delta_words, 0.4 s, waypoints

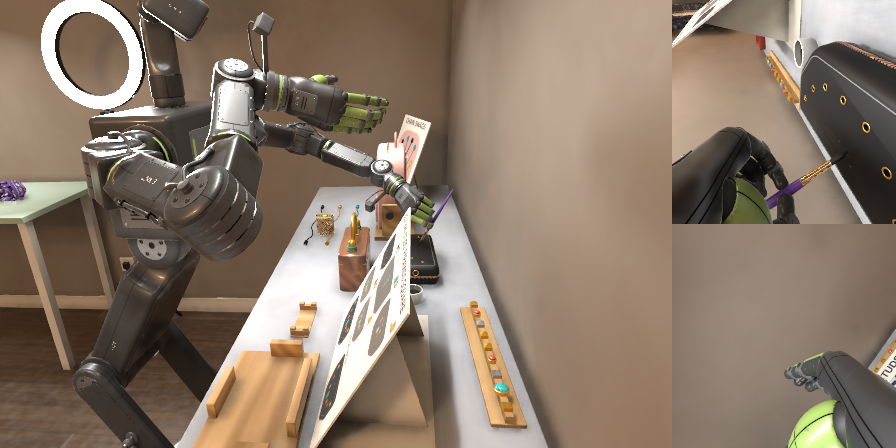R 33 68 856, 63 2 78, 71 38 -59, 96, tips 15 -12 123, 21 106 124, 4 106 125, -13 107 122, -28 104 102. L 251 461 1188, 81 57 -14, 15 3 99, 0, tips 18 -36 106, 19 -54 108, 7 -45 63, -10 -43 56, -22 -42 51. Base. Camera 577, -2 35 94, 100 5 0

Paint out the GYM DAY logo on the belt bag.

R right 0 tipaway 0 L left 1 near 13t501491495i502510493m500500501r499500500l500500500 B500500500
